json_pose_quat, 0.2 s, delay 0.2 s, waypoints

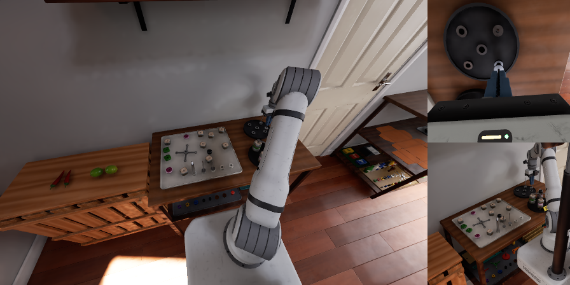R 591 -341 952, -1 0 -100, 0 -100 0, 3. Base. Camera 1 133 1527, 65 -14 -74, -22 -98 0
{"arm": {"position": [0.591, -0.341, 0.952], "rotation": [0.000, -1.000, -0.001, 0.003], "gripper": 0.003}, "base": [0.000, 0.000, 0.000]}

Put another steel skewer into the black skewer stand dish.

{"arm": {"position": [0.591, -0.340, 0.942], "rotation": [0.000, -1.000, 0.000, 0.000], "gripper": 0.000}, "base": [0.001, 0.000, 0.000]}
